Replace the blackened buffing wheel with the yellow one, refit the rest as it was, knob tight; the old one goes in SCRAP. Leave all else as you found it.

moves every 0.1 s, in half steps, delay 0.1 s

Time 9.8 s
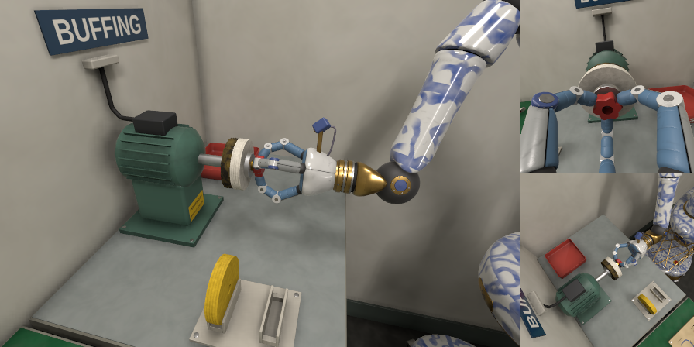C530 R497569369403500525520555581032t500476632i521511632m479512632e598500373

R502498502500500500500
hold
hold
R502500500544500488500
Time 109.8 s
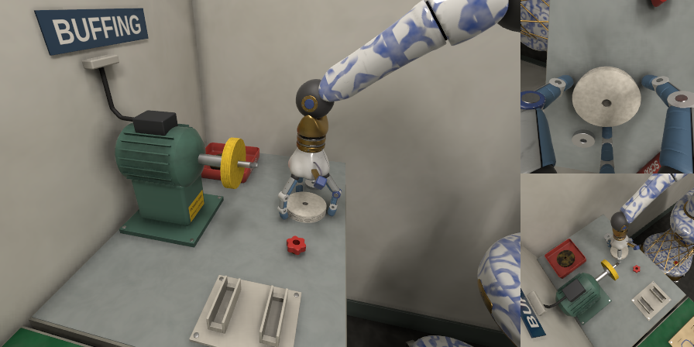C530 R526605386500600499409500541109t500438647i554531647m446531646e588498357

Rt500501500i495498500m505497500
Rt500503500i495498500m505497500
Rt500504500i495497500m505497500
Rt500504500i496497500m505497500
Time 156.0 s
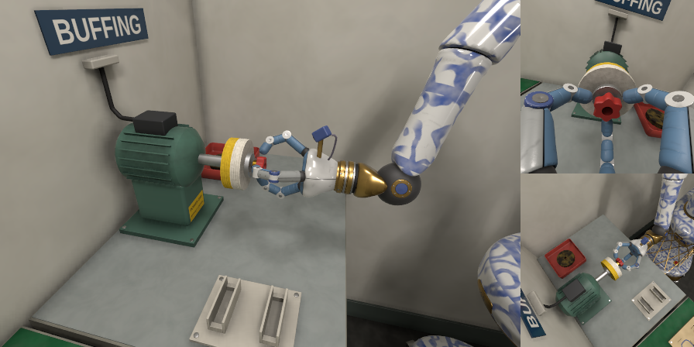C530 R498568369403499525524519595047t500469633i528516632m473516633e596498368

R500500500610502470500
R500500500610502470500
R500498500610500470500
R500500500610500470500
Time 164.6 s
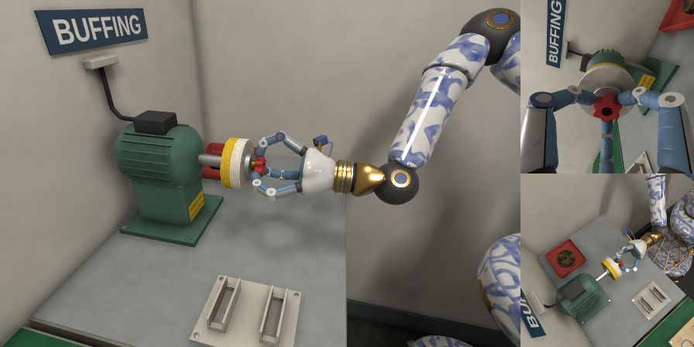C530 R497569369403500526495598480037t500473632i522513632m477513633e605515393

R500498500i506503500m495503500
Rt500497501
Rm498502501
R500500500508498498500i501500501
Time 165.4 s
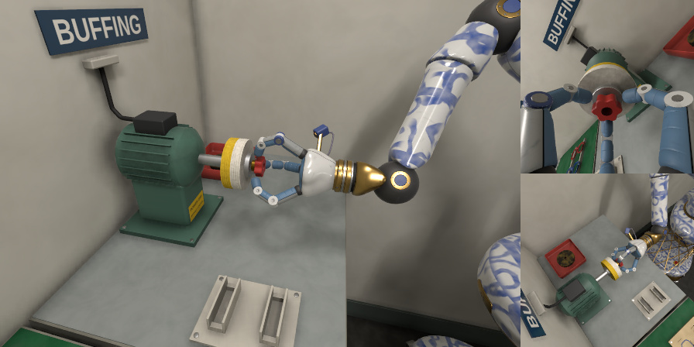C530 R497568369403500525506598521047t500469632i528516633m473516633e603510388

R500500502612502470500
R500498500610502470500
R500500500610502470500
R500500500610500470500
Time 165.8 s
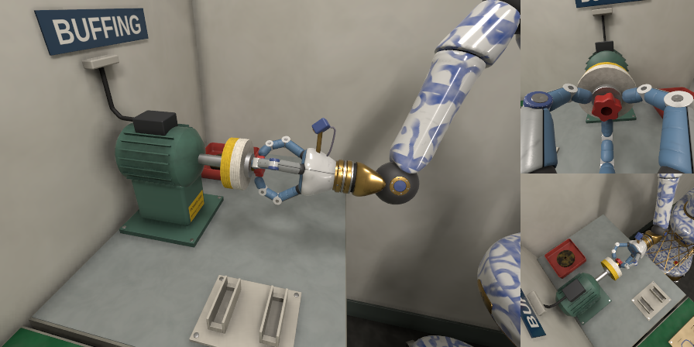C530 R497568369403500525522549585047t500469632i528516633m473516632e598500374

R500500500610500470500
R500498500610500472500
R500500500610500472500
R500500500610502470500
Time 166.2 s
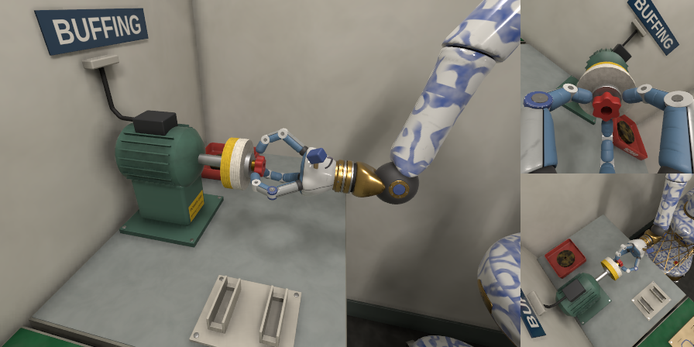C530 R497568369403499524523468592047t500469632i528516633m473516632e594496362

R500500500612502470500
R500498498612500470500
R500500500610500470500
R500500500610502470500
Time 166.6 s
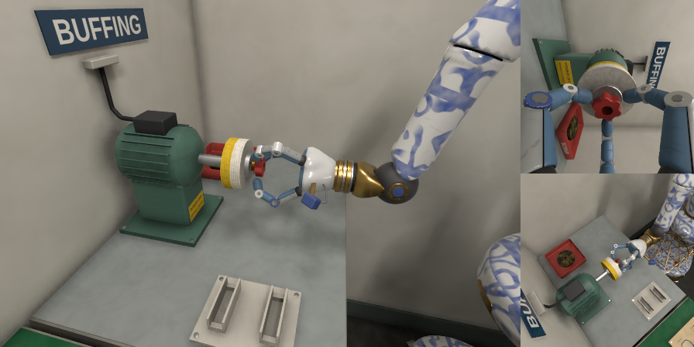C530 R497569369403499524510408538047t500469632i528516633m473516632e591494353

R500500500610502472500
R500500500610500470500
R500500500610500470500
R500498500612500470500
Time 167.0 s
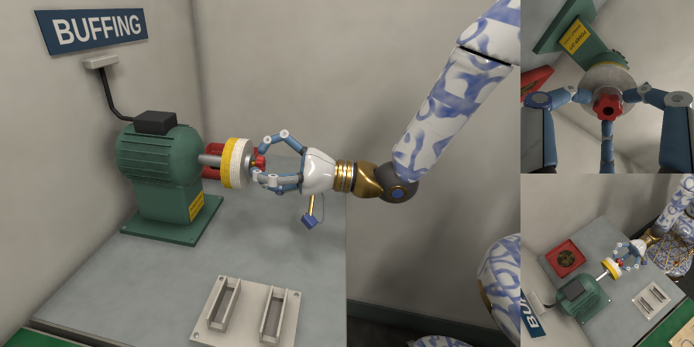C530 R497569369403500524490409460047t500469632i528516633m473516632e588494344

R500500500610500472500
R500500500612502472500
R500500500612502470500
R500500498610502470500
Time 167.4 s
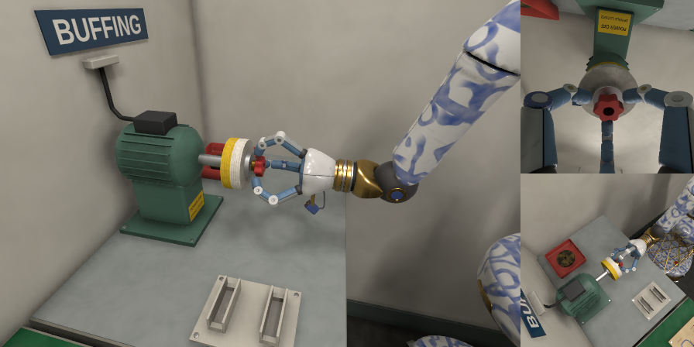C530 R497569369403500524477470407047t500469632i528516633m473516632e586495334

R502500500610500470500
R500500500610500470500
R500500500612500472500
R500500500612500472500
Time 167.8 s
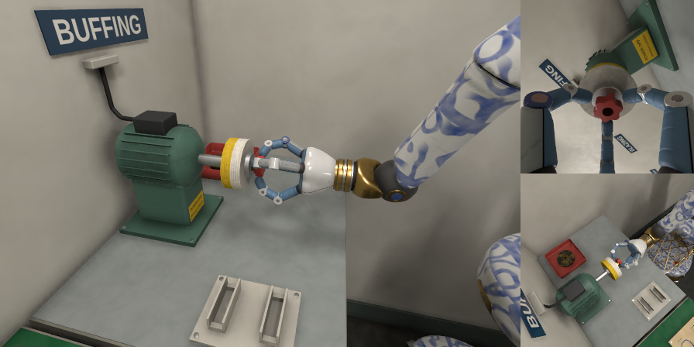C530 R497569369403501525479551417047t500469632i528516633m473516632e584497324

R500500500610502472500
R500500500610502472500
R500500500610500472500
R500500500604500472500
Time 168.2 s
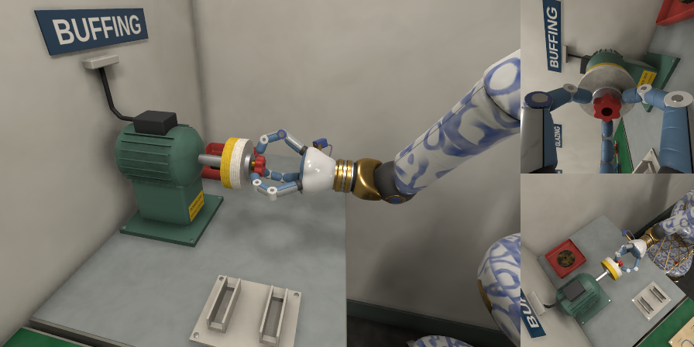C530 R497569369403501525496598481047t500469632i528516633m473516632e581503311

R500498500566502484500
R500498500526502494500
R500500500504500500500
hold
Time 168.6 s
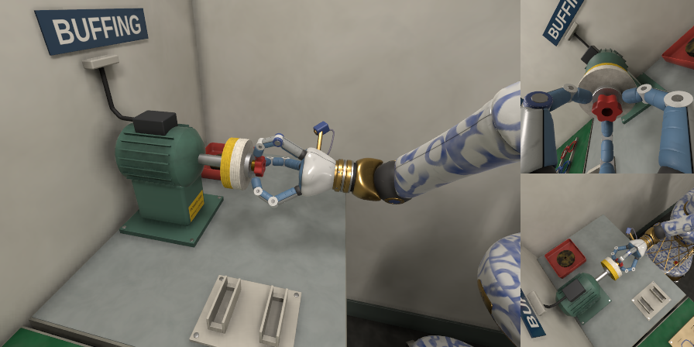C530 R497569369403500526506598521047t500469632i528516633m473516632e579510301

hold
Rt500502500i497499500m502499500
Rt500504500i495498500m504498500
hold
Ri495497500m504498500
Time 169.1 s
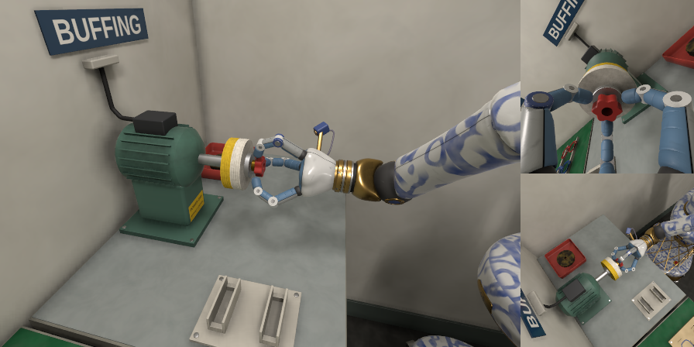C530 R497569369403500525505598521044t500470632i526515633m474515632e579510301

Rt500505500i496497500m504498500
Rt500505500i496497500m502499500
Rt500501500i500500499m499500500
Rt500506496i490494493m510494494
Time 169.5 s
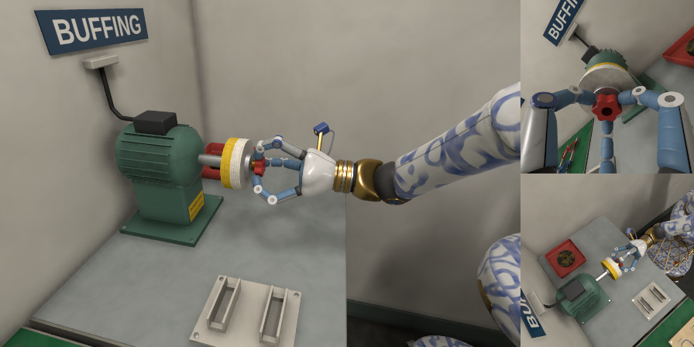C530 R497569369403500525505598520036t500475633i522513634m477514633e579510301

Rt500513492i480489486m520488487
Rt500514491i479488485m521488485
R502500500492500502500t500512493i482490488m518489488
R502500500456500512500t500514492i480489486m520488486
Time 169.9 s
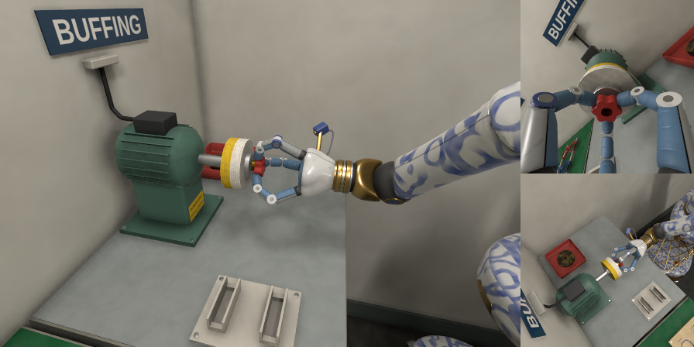C530 R497569369403500525505598520032t500475631i520511632m479513632e579510301

R502500500414500522500t500516491i478489484m522487484
R502500500392500528500t500518489i476488481m524486481
R502500500388500530500i476488482
R502498500386500530500
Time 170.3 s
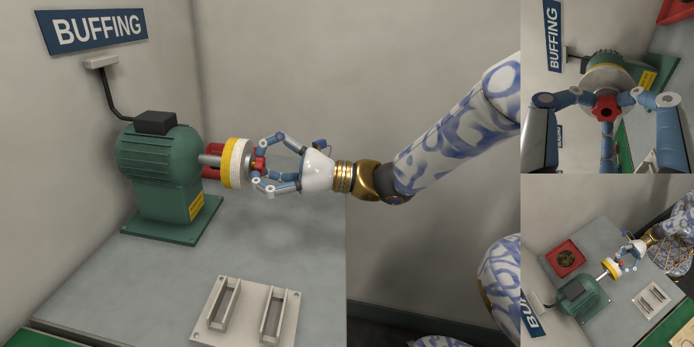C530 R497569369403500525490592461032t500476632i520511631m479513631e581504310

R502498500386500528500
R502498500388500528500
R502498500388500530500
R502498500386500530500
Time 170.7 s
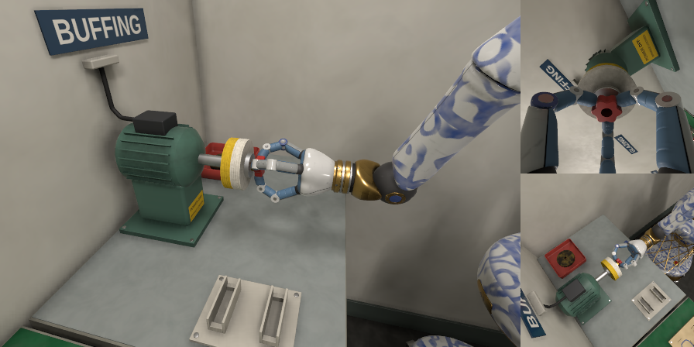C530 R497569369403501526476532408032t500476631i520511631m479513631e583497323

R502496500386498530500
R502496502388498530500
R502498502386500530500
R502498502386500530500i476489483m523484482
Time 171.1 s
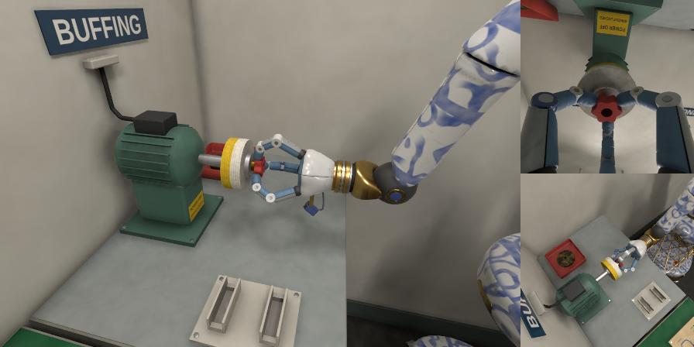C530 R497569369403500525478451416032t500476631i520511631m479513631e586495334

R502498502386500530500
R502498504388500530500
R502498504388500530500
R502498504388500530500
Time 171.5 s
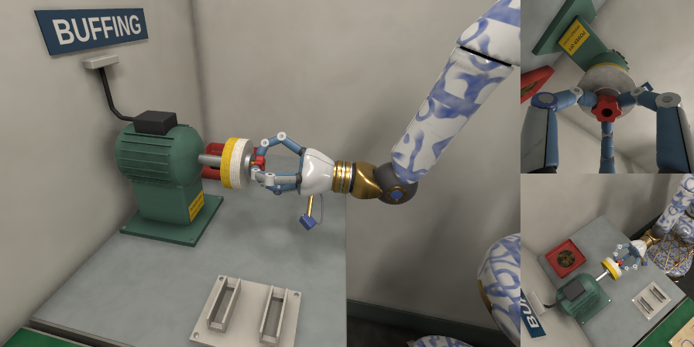C530 R497569369403500525495402480032t500476631i519512631m478512631e588494343

R502500504388500530500
R502500504388500530500
R502500504388500530500
R502502504388500530500
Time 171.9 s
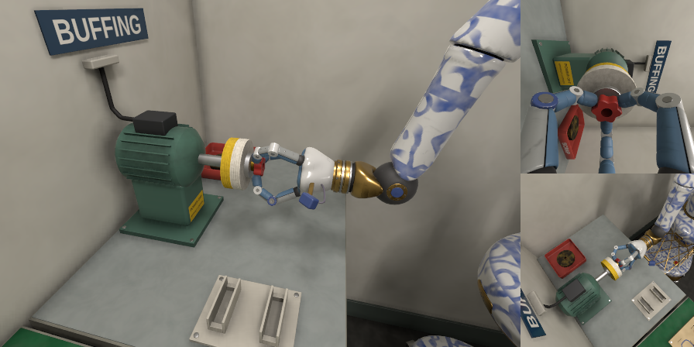C530 R497568369403500525515419556032t500476631i519513631m478511631e591494352

R502502504386500530500
R502502502386500530500i478486483m525487482
R502502502388500530500
R502502502388500532500
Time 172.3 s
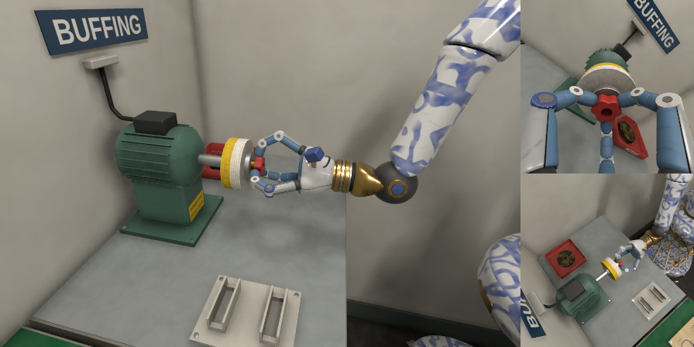C530 R497568369403500526526489596032t500476631i519512631m478512631e594496361

R502502502388500532500
R500502502386500530500e522530568
R500502500388498530500
R500502500388500530500
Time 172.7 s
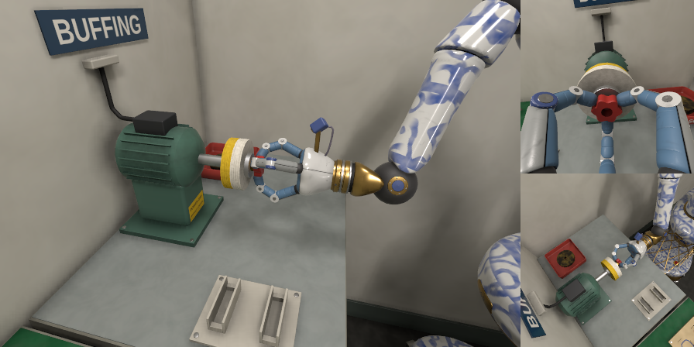C530 R497568369403500526519567572032t500476631i520510632m479513631e597500373

R500500500388500530500i475490482
R500500500386500530500i474493482m520482482
R500500500392500530500
R502498500432500520500i472496482m517478482
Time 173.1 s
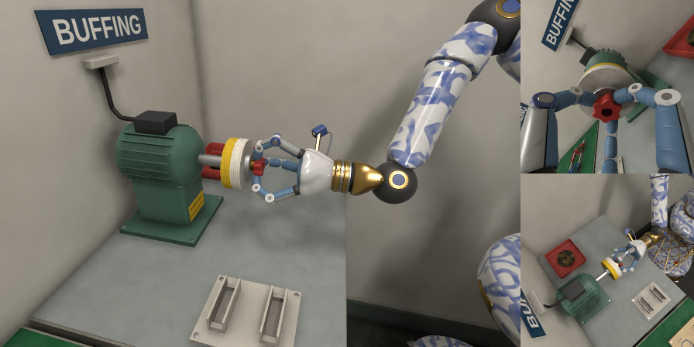C530 R496569369403501526501600501032t500476631i523505631m484518631e602510388

R502500500472498508500
Ri473500484m516475482
hold
R500498496492500502500i474502485m516474482
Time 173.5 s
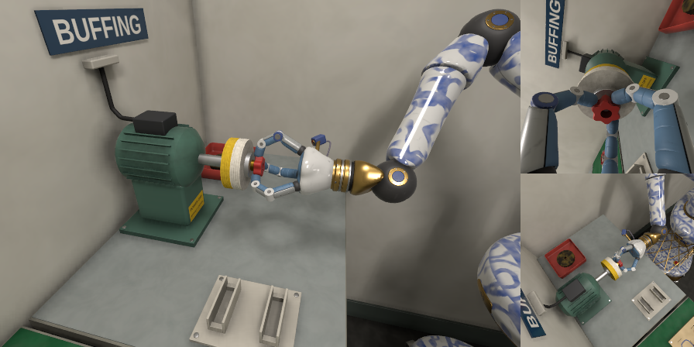C530 R497569370403501526495598480030t500477631i520504630m483519631e605516394

R500500494454500512500e514550536
R500500494422500522500i474503485m515473481e534618574
R500496496438500518500e532608562
R500494496472500508500t500517489i475505486m513470481
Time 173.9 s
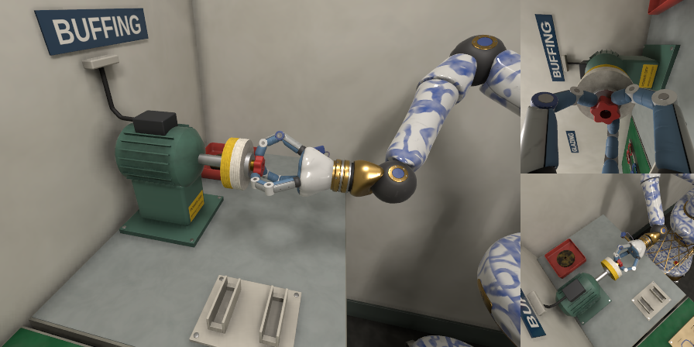C530 R497569370403501526487585449030t500477631i519503630m484520630e609527401

hold
Ri474506487m512467481
Rt500513492i480504490m514475483
R502496492t500505498i494500498m505490497e502514506
Rt500499500i499500500m500500501e504524510
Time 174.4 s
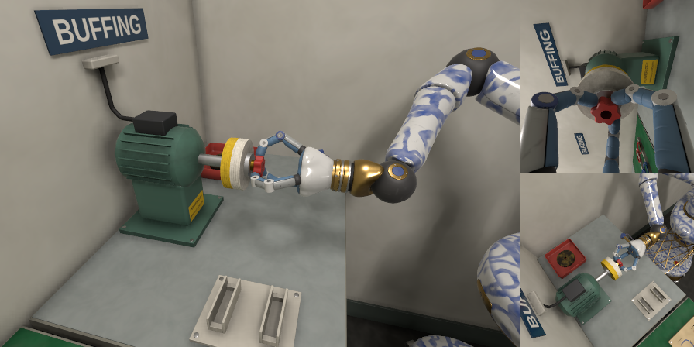C530 R497569370403501526486582445030t500477631i519504630m485521630e611533405

Rt500499500i500501500m499500500
Rt500498499i500502499m497500500e504524508
Rt500498499m497500499
Rt500494500i503505499m493500500
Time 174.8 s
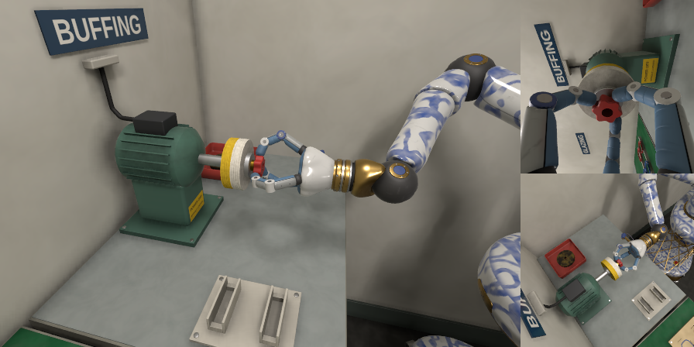C530 R497569370403501526486582444035t500475631i524503631m485523631e611537406

R502498496t500490505i511510506m486500508
R508500496t500488511i515519513m484501514
R526500494t500485514i515519514m481503514
R546500488t500484510i514515510m482505509
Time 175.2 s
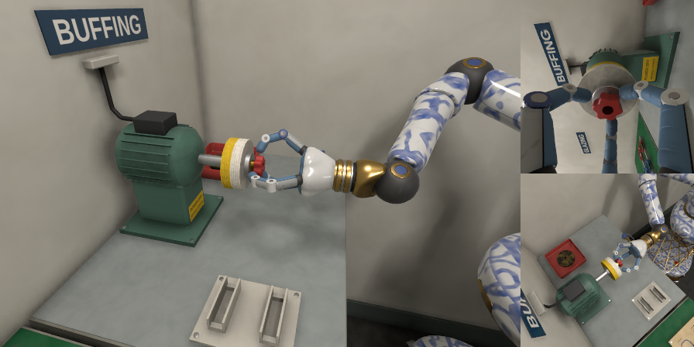C530 R497568369403501526486581444055t500465636i532512637m472523638e612538407

R558498484t500488505i509507504m488503503
R562500484i504502501m493501501
R560500484e528492508
R552500486t500497500e522492506
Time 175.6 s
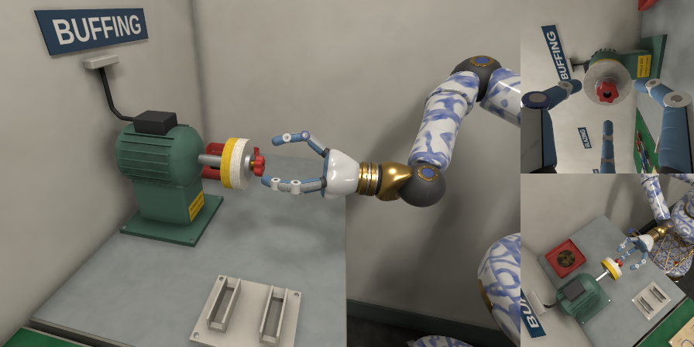C530 R509568366403501526486581444088t500450647i546526646m455527646e617537409

R532500490e514496504
Re504500502
hold
hold
